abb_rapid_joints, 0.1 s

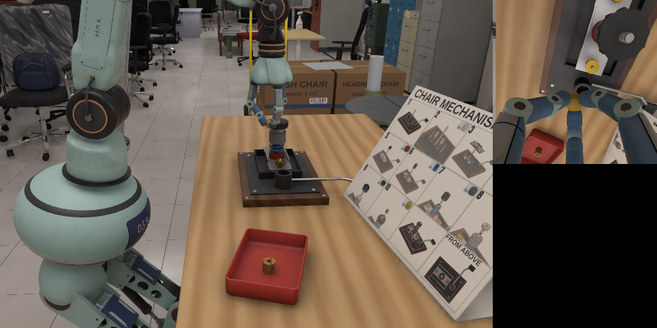R joints -5 -3 111 -1 61 8, 370 34 1017, 0 0 -100, 100 -4 0, 12, tips 0 -14 146, 11 7 146, -13 7 146. Torso joints 194. Base. Camera 454 -907 1304, -14 91 -39, 99 15 0
MoveAbsJ [-5.3,-2.6,111.3,-1.0,60.8,7.9], vmax, fine, tool0;
g_MoveTo 11.9;
Set_thumb [0.0,-14.0,146.1];
Set_index [11.4,6.8,146.3];
Set_middle [-12.8,6.9,146.2];
Set_torso [194.0];
Set_base [0.0,0.0,0.0];

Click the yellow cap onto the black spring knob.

MoveAbsJ [-12.9,-1.3,106.0,-1.7,65.1,1.3], vmax, fine, tool0;
g_MoveTo 0.0;
Set_thumb [0.0,1.4,137.6];
Set_index [-8.2,-4.5,133.1];
Set_middle [6.3,-4.0,133.5];
